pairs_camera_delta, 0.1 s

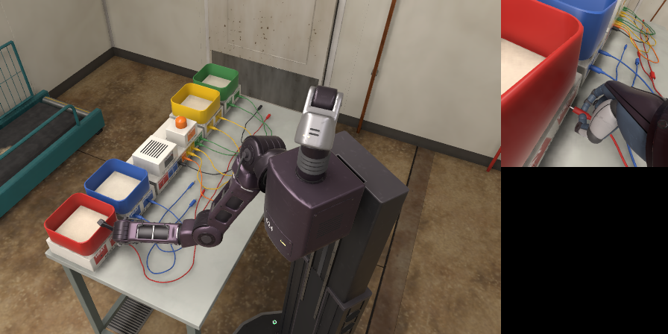R -434 257 1478, -48 65 59, 40 -44 81, 0, tips 15 30 90, 16 47 93, 5 37 53, -8 36 47, -18 35 43. Base. Camera 1262, 4 -71 -70

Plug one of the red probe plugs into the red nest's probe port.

position x=-2 y=-3 z=-1 rotation rx=-2.3 ry=+2.3 rz=-4.5 grip=+1 thumb thumb_x=+3 thumb_y=+12 thumb_z=-6 index index_x=+2 index_y=-11 index_z=-7 middle middle_x=+0 middle_y=+0 middle_z=+1 ring ring_x=+0 ring_y=+0 ring_z=+0 little little_x=-1 little_y=+0 little_z=+0
